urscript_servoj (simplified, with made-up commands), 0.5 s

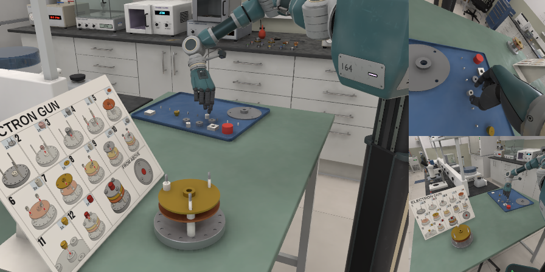R joints 72 107 -106 84 136 -74 -124, 218 -537 45, 1 -1 -100, 14 99 -1, 12, tips 15 28 124, 15 66 126, 6 43 73, -10 40 66, -22 39 59. Torso joints 750. Base. Camera 805 635 523, -40 -82 -41, -90 44 -1
servoj([1.2524, 1.8661, -1.8431, 1.4654, 2.3734, -1.2952, -2.1612])
rq_move(223)
set_thumb([0.015, 0.028, 0.124])
set_index([0.015, 0.066, 0.126])
set_middle([0.006, 0.043, 0.073])
set_ring([-0.010, 0.040, 0.066])
set_little([-0.022, 0.039, 0.059])
set_torso([0.750])
set_base([0.000, 0.000, 0.0000])

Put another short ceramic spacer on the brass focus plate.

servoj([1.2459, 1.8293, -1.9052, 1.4348, 2.4078, -1.2474, -2.2088])
rq_move(222)
set_index([0.015, 0.066, 0.125])
set_middle([0.006, 0.043, 0.074])
set_little([-0.021, 0.039, 0.059])
set_base([0.000, 0.000, -0.0001])
